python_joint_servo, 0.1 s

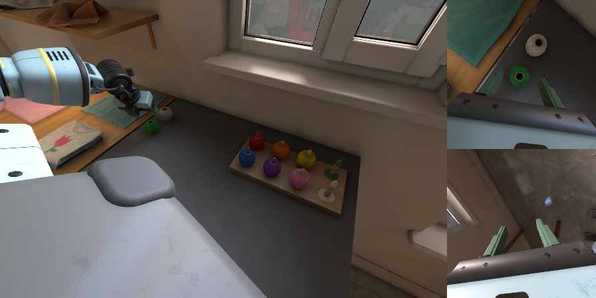R joints 88 84 -121 132 -2 -47 5, 312 -376 655, 48 0 -87, -87 1 -48, 60. L joints 91 102 -80 101 -106 52 48, 398 676 832, 34 26 -90, 64 -77 2, 73. Torso joints 361. Base. Head 46 46. Camera 186 58 1264, 49 50 -72, 72 -70 0
right.servo_j([1.541, 1.471, -2.108, 2.303, -0.040, -0.815, 0.090])
right.gripper.move(0.060)
left.servo_j([1.597, 1.788, -1.391, 1.760, -1.853, 0.904, 0.832])
left.gripper.move(0.073)
torso.move(0.361)
base.move(0.000, 0.000, 0.000)
head.move(0.799, 0.799)

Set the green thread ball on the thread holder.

left.servo_j([1.594, 1.788, -1.395, 1.756, -1.854, 0.897, 0.831])
